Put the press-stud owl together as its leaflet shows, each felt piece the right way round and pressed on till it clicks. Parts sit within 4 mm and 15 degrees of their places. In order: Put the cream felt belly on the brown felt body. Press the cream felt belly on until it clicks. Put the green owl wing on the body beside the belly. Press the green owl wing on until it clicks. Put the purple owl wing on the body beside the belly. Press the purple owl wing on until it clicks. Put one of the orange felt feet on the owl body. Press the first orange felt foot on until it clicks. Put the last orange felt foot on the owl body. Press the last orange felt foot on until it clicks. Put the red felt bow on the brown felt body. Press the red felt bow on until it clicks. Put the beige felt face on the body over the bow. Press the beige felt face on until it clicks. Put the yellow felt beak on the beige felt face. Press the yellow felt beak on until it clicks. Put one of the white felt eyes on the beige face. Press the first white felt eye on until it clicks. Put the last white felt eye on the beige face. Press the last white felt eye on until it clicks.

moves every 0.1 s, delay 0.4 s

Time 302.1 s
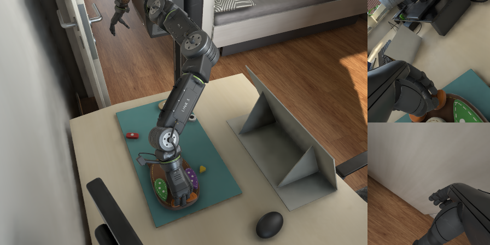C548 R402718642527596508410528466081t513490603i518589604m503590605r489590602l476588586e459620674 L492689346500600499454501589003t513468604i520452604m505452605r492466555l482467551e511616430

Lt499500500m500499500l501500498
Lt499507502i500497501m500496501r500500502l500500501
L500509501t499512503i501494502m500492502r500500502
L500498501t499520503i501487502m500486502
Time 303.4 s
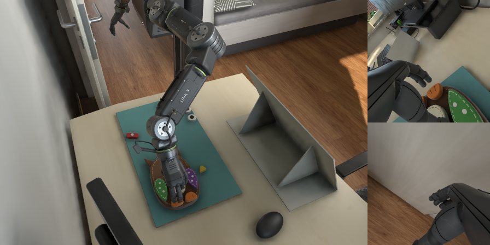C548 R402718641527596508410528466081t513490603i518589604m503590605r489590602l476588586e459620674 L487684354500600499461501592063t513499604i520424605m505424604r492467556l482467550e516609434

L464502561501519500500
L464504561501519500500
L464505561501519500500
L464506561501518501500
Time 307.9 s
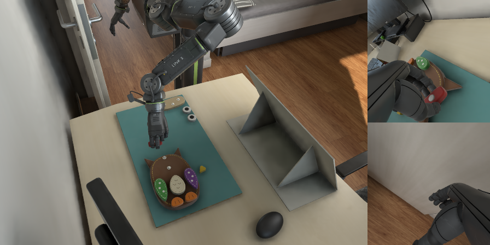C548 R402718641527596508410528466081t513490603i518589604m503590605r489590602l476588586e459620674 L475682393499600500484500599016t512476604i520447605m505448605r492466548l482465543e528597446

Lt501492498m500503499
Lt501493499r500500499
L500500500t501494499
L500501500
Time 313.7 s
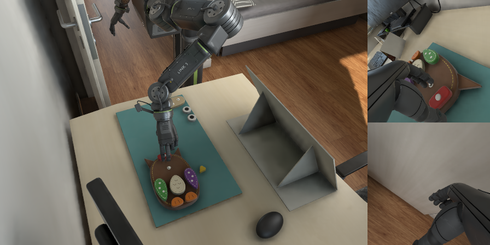C548 R402718641527596508410528466081t513490603i518589604m503590605r489590602l476588586e459620674 L481687389501600500480500598054t512493607i521428608m505425607r492466554l482467548e528596446

L503499539501548501500
L503499539501548500500
L503500539501548500500
L503501539501548500500
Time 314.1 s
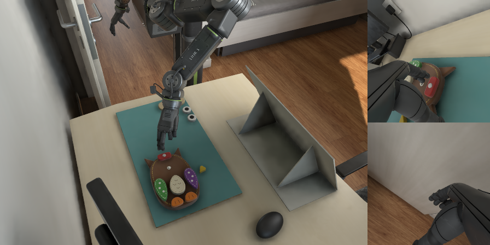C548 R402718641527596508410528466081t513490603i518589604m503590605r489590602l476588586e459620674 L482683401501600499526501597081t512508604i520412605m505413605r492466555l482467550e534589457

L503502539501547500500
L503502539501547500500
L503502539501547500500
L503503540501547500500
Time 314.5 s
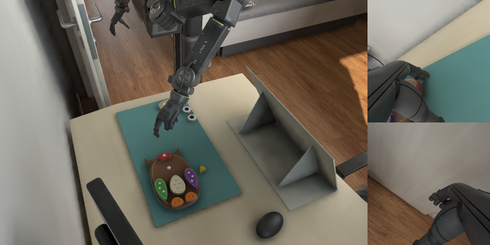C548 R402718641527596508410528466081t513490603i518589604m503590605r489590602l476588586e459620674 L483683413500600498570501571081t512509604i520413605m505413605r492466555l482467550e534583462

L504504540501547500500
L503504540501547500500
L503504540501547499500e488498488
L503505540501547499500
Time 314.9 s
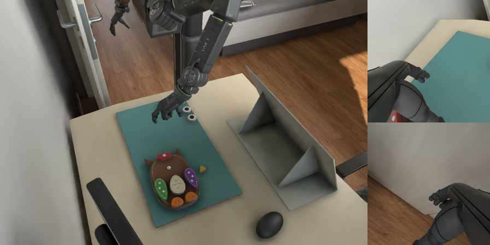C548 R402718641527596508410528466081t513490603i518589604m503590605r489590602l476588586e459620674 L483683426500600498598501521081t512509604i520413605m505413605r492466555l482467550e532579463

L503506541501547499500
L503507542501547500500
L503508542501545500500
L503508540501538500500
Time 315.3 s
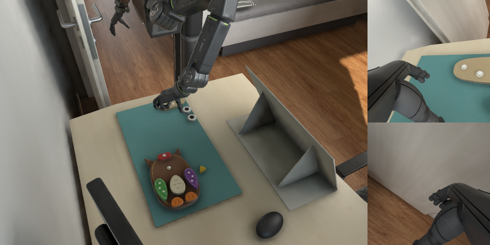C548 R402718641527596508410528466081t513490603i518589604m503590605r489590602l476588586e459620674 L484685439499600499595500470081t512509604i520413605m505413605r492466555l482467550e529578460

L502508536501529500500
L501506525501518500500
L501504514501510500500
hold
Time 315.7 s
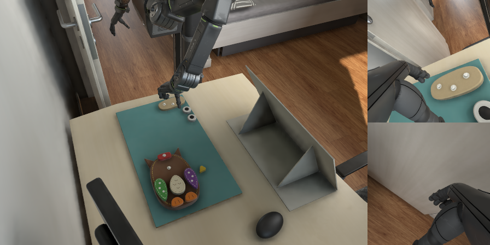C548 R402718641527596508410528466081t513490603i518589604m503590605r489590602l476588586e459620674 L485687452499600499569500428081t512509604i520413605m505413605r492466555l482467550e524577456

hold
hold
hold
hold
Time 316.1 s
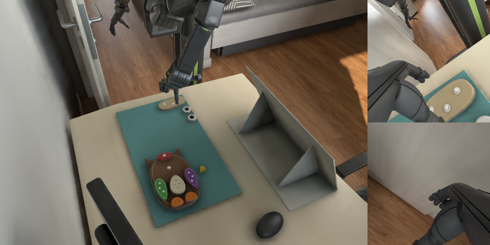C548 R402718641527596508410528466081t513490603i518589604m503590605r489590602l476588586e459620674 L486689461499600500549500413081t512509604i520413605m505413605r492466555l482467550e520577452

hold
hold
L500500499
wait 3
L498512500500500499500t500495500i500503500m500503500
L498522500t500490500i500508500m500509500
L498527500t500487500i500512500m500513500
L498525500499501499500t500487500i500512500m500512500
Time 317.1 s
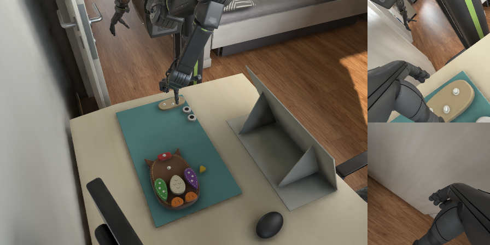C548 R402718641527596508410528466081t513490603i518589604m503590605r489590602l476588586e459620674 L486689462499600500547501412081t512509604i520413605m505413605r492466555l482467550e520578452

L499518500t500488500i500512500m500512500
L499511501t500497500i500502500m500501500
L500506500500500500500t501493500i500502500m500502500r500500499l501500499
Lt501490500i500502500r500500497l501500498
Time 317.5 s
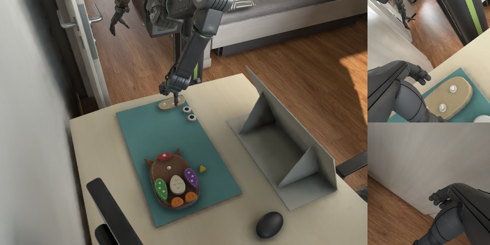C548 R402718641527596508410528466081t513490603i518589604m503590605r489590602l476588586e459620674 L485694462500600500547501412066t513499604i520421605m505421605r492466555l482467550e519582447

Lt501488500i500505500m500505500
Lt500488499i500506500m500506499l500500498
Lt500488499i499507500m500507499r500500498l500500498
Lt501486499i499508500m500508499r500500498
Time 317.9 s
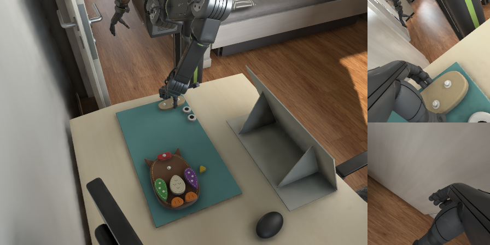C548 R402718641527596508410528466081t513490603i518589604m503590605r489590602l476588586e459620674 L485699462501600500546499411053t512493604i520428605m505428605r492466555l482467550e518586444

Lr500500498l501499498
Lt501486498r500500498
L499499500
L499489500r500500498l500500498
L498479497
L490475480500503500500e501484512
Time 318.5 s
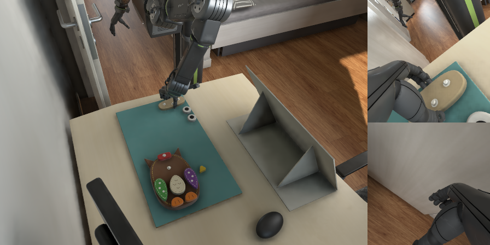C548 R402718641527596508410528466081t513490603i518589604m503590605r489590602l476588586e459620674 L485699462500600500546500411046t513489605i519431605m505431605r492466551l483467546e518586444

L480478461500506500500t500487498i500509499m500508499r499499499l500499499e497494502
L472485444500509500500
L467492435500510500500
L465498432500510501500
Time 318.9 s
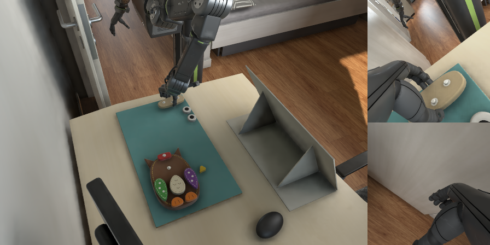C548 R402718641527596508410528466081t513490603i518589604m503590605r489590602l476588586e459620674 L485695461500600500546500411043t513487604i519431606m505432605r492466549l483466544e518584445

L464502431500510501500i499505500r500499499l500499500
L464505432499510501500t501490499m500504499
L465507433499510500500t501493500i500503500m500503500r500499499
L469508440499508500500t500495500i500502500m500502500r500499500
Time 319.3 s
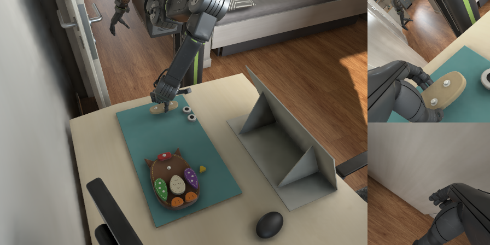C548 R402718641527596508410528466081t513490603i518589604m503590605r489590602l476588586e459620674 L477691444501600500538500407040t512486604i520434605m506434605r491466548l482465543e516584444

L475510451499506500500t500497500m500501500r500500501l500501501
L484514468t500498500i500501500r500500502l500501502
L491517483t500499500r500501503
L497517493i500500499m499500500r500501503l501501503
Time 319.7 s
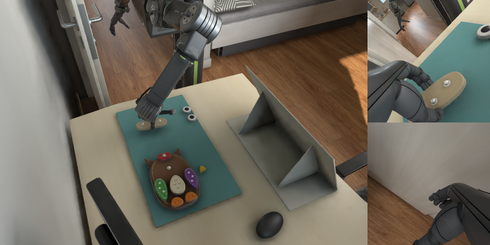C548 R402718641527596508410528466081t513490603i518589604m503590605r489590602l476588586e459620674 L467692425500600501528501404039t512485604i520434606m506434605r492465547l482465543e510596435

L499513498t501499500r500501503
Lt501498500m500501500
Lt501494499i500503500m500503499
Lt500490499i500505500m500505499r500499498l500500499
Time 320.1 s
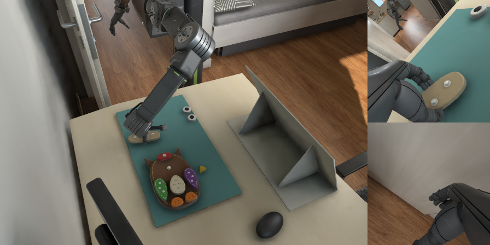C548 R402718641527596508410528466081t513490603i518589604m503590605r489590602l476588586e459620674 L461697413500600501523501403041t512487605i520434606m506433605r492465550l482466545e506609429

Lt500489498i500506500m500506499r500500498l500500498
Lr500500498
Lm500505499r500500498l500500498
Lt500493499i499503499m500503499
Lt500498500i500501500m500501500r500499500l500500501
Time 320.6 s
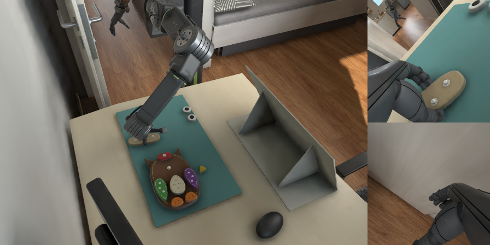C548 R402718641527596508410528466081t513490603i518589604m503590605r489590602l476588586e459620674 L461699412500600500523500403041t513486605i520433605m505433605r492465551l482466546e506611429

Lt500501500i500499500m500499500r500500501l500500501
Lt500502500i500498500m500498500
Lt500502500i500498500m500498500
Lt500503500i500497500m500497500
Lt500506500i500494500m500495500r500500501l500500501
Lt500511500i500490500m500490500r500500503l500501503
L500499500i500492500m500492500
L500494500i500496500r500500503l501500503
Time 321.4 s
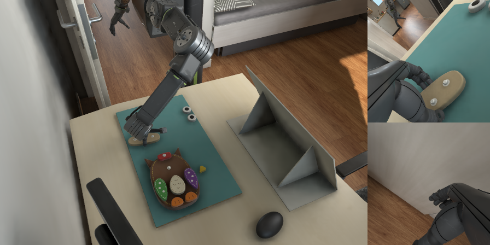C548 R402718641527596508410528466081t513490603i518589604m503590605r489590602l476588586e459620674 L461699412500600500523500403044t512488604i520431605m505431605r492465550l482466545e506611429

L500488500
L500482501r500500502
L500481501l500500501
L500486500
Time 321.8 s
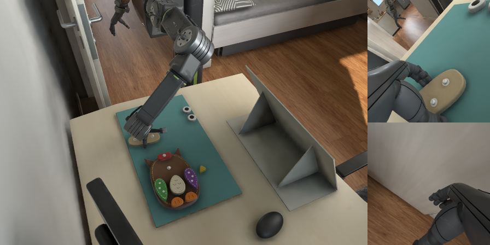C548 R402718641527596508410528466081t513490603i518589604m503590605r489590602l476588586e459620674 L461699412500600500523500403064t512498604i520422605m505422605r492466553l482467548e506611429

L500492500r500501501
hold
hold
hold
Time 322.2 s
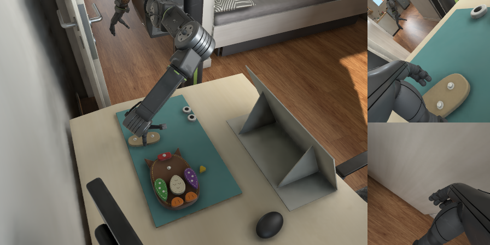C548 R402718641527596508410528466081t513490603i518589604m503590605r489590602l476588586e459620674 L461694412500600500523500403065t512500604i520422605m505422605r492466555l482467549e506608430

hold
hold
hold
L500499501
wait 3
L502498501500488500500t500502500i500498500m500498500
L504496501500476500500t500508500i500492500m500492500
L505495501500463500500t500510499i500491499m500490500
L505495502500456500500i500493499
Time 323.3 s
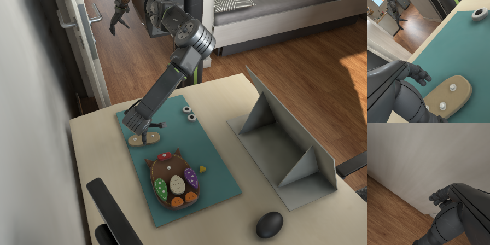C548 R402718641527596508410528466081t513490603i518589604m503590605r489590602l476588586e459620674 L461693412500600500523500403065t512500604i520422605m505422605r492466556l482467550e506607430

L505495502500451500500
L505496501500449500500
L505496501500448501500
L505497501500447501500
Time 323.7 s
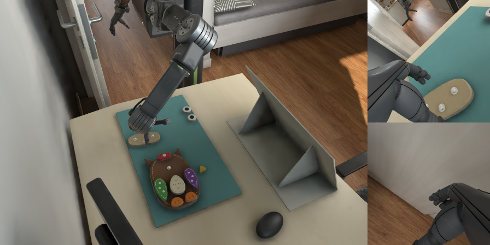C548 R402718641527596508410528466081t513490603i518589604m503590605r489590602l476588586e459620674 L461692413500600500542500409080t512507604i520414605m505415605r492466556l482467550e508602432

L505497501500447500500
L505497501500448500500
L505497501500448500500
L505498501500448500500
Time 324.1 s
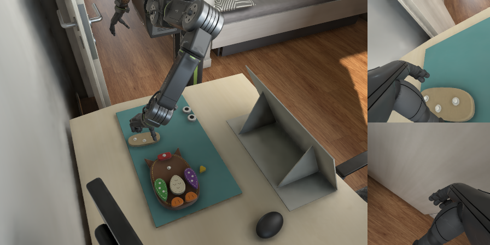C548 R402718641527596508410528466081t513490603i518589604m503590605r489590602l476588586e459620674 L462691413500600500579500438081t512510603i520411604m505411605r492466556l482467550e512594437

L504498501500448500500
L504498502500448500500
L504498502500448500500e525511514
L504498502500448500500
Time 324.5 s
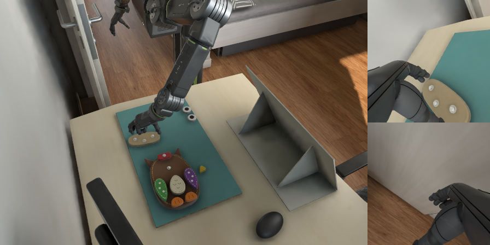C548 R402718641527596508410528466081t513490603i518589604m503590605r489590602l476588586e459620674 L464690413500600500600500499081t512510603i520411604m505411605r492466556l482467550e518588443

L504498501500449500500
L503499501500449500500
L503499501500449500500
L503499501499449499500
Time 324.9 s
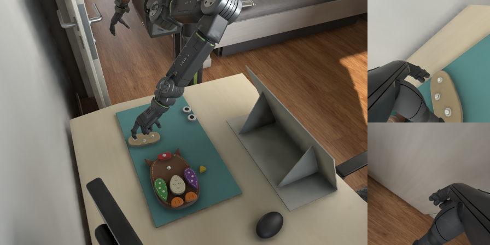C548 R402718641527596508410528466081t513490603i518589604m503590605r489590602l476588586e459620674 L465689414500600500584500554081t512510603i520411604m505411605r492466556l482467550e526589449

L503499501499455499500
L503499501499462499500
L502499501499475499500
hold
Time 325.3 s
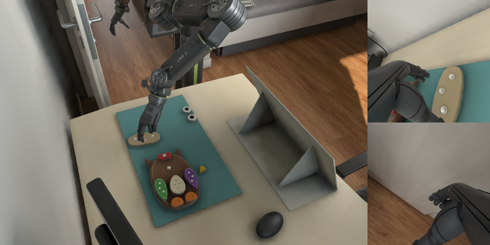C548 R402718641527596508410528466081t513490603i518589604m503590605r489590602l476588586e459620674 L466689414499600501548500588081t512510603i520411604m505411605r492466556l482467550e531595449

hold
hold
hold
hold
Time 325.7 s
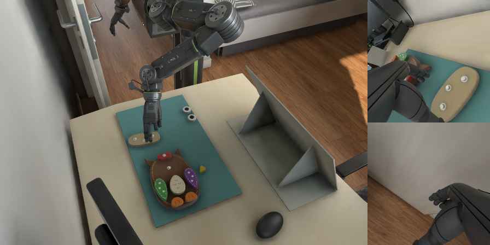C548 R402718641527596508410528466081t513490603i518589604m503590605r489590602l476588586e459620674 L467689415500600500499500600081t512510603i520411604m505411605r492466556l482467550e528601444

hold
hold
L500501499
L499501499
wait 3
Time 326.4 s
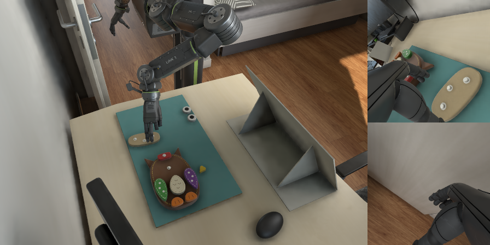C548 R402718641527596508410528466081t513490603i518589604m503590605r489590602l476588586e459620674 L467689415500600500494500600081t512510603i520411604m505411605r492466556l482467550e528602444

L500511500t500494501i500505501m500503500
L500521499t500488501i500511501m500509500
L500526499t500485501i500514501m500512500
L500524499t500488500i500511500m500512500
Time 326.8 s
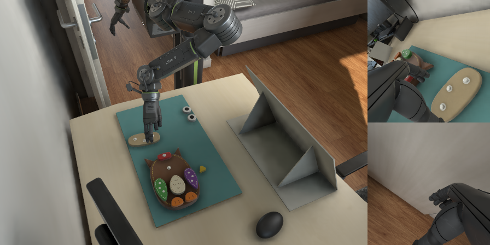C548 R402718641527596508410528466081t513490603i518589604m503590605r489590602l476588586e459620674 L467689414500600500494500600081t512510603i520411604m505411605r492466556l482467550e528602443

L501518500t500489500i500511500m500512500
L500512501t500495500i500509500m500512500
Lt500499500i500500499m500505500
Lt501500500i500499500m500504500
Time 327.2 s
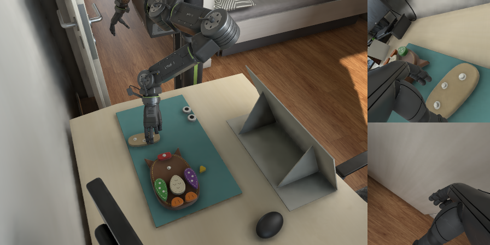C548 R402718641527596508410528466081t513490603i518589604m503590605r489590602l476588586e459620674 L467695414500600500494500600062t512497605i520424606m505421605r492466556l482467550e526604441

L500503500t500494500i499502500m500501500
Lt501489499i499506500m500503499r500500498l500500498
Lt501485499i499508500m500505499
Lr500500497
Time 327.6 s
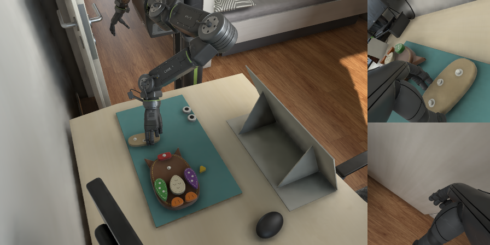C548 R402718641527596508410528466081t513490603i518589604m503590605r489590602l476588586e459620674 L467698414500600499494501600051t512493605i520428605m505432605r492466556l482467550e524606439

Lt500486499i500509500m500507499l501500498
Lr500500498
L500498500r500500498l501499498
L500489500t501487498r500500498l500500498
L501476499
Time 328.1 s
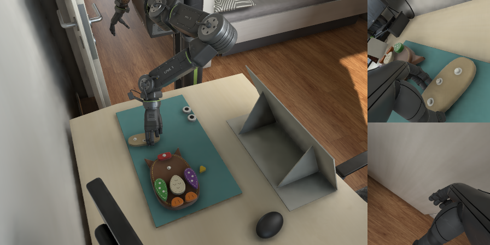C548 R402718641527596508410528466081t513490603i518589604m503590605r489590602l476588586e459620674 L467699414500600500494501600047t513490605i520429605m505432605r492466553l482467548e524606439

L506462491501499501500r500500498l500500498
L513453482501498501500
L521454470500496500500
L527461461500494500500t501487499i499509499m500508499r499499499l500499499
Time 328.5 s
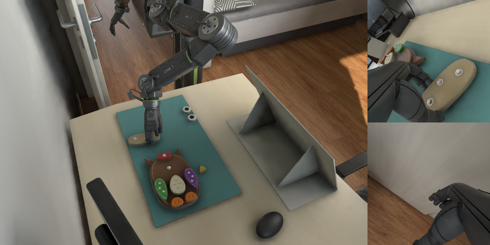C548 R402718641527596508410528466081t513490603i518589604m503590605r489590602l476588586e459620674 L467697414500600500494500600043t512489604i520431606m505434605r492467551l483467545e524606439

L532473453500493500500
L536483448500492500500e508492512
L538494446500492500500t501488498i500506499m500505499r500499499l500499499
L538503447499493500500t501492499i500504500m500503500
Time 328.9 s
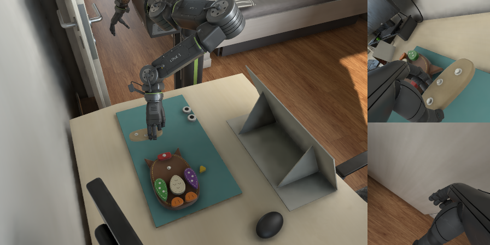C548 R402718641527596508410528466081t513490603i518589604m503590605r489590602l476588586e459620674 L472684408500600500491500600041t512487604i520432606m505435605r492467549l482466544e530598446

L533511453499494500500t500494499i500503500m500502500r500499499
L527515462499496500500t500497500i500502500r500499501l500501501
L517512475499497500500t500498500i500502500m499501500r500500502l500501502
Lt500499500i500501500r500500503l500501503
